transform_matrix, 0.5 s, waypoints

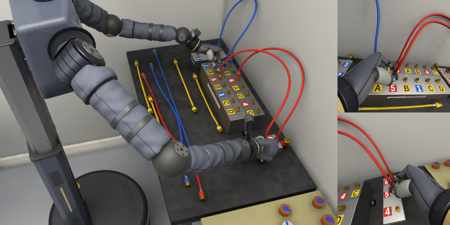R 639 -366 955, 43 63 -65, 82 -58 -1, 0, tips 16 36 125, 16 57 126, 7 45 63, -10 43 56, -22 42 51. L 678 22 994, 8 -74 -66, -100 -8 -3, 0, tips 16 -37 124, 16 -58 126, 6 -45 63, -10 -43 56, -22 -42 51. Base. Camera 8 -914 1888, 28 63 -72, 91 -41 0
right matrix: 0.383 0.815 0.435 0.639 0.521 -0.579 0.627 -0.366 0.763 -0.013 -0.646 0.955; gripper: 0.000; thumb: 0.016 0.036 0.125; index: 0.016 0.057 0.126; middle: 0.007 0.045 0.063; ring: -0.010 0.043 0.056; little: -0.022 0.042 0.051
left matrix: 0.027 -0.996 0.081 0.678 -0.663 -0.079 -0.745 0.022 0.748 -0.033 -0.663 0.994; gripper: 0.000; thumb: 0.016 -0.037 0.124; index: 0.016 -0.058 0.126; middle: 0.006 -0.045 0.063; ring: -0.010 -0.043 0.056; little: -0.022 -0.042 0.051
base: 0.000 0.000 0.000

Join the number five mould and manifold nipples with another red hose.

right matrix: 0.389 0.815 0.429 0.638 0.523 -0.579 0.625 -0.366 0.758 -0.018 -0.652 0.949; thumb: 0.016 0.050 0.120; index: 0.018 0.042 0.121; middle: 0.007 0.045 0.064; ring: -0.011 0.043 0.056; little: -0.021 0.041 0.051
left matrix: 0.032 -0.997 0.077 0.678 -0.667 -0.078 -0.741 0.023 0.744 -0.028 -0.667 0.988; thumb: 0.016 -0.048 0.121; index: 0.018 -0.047 0.122
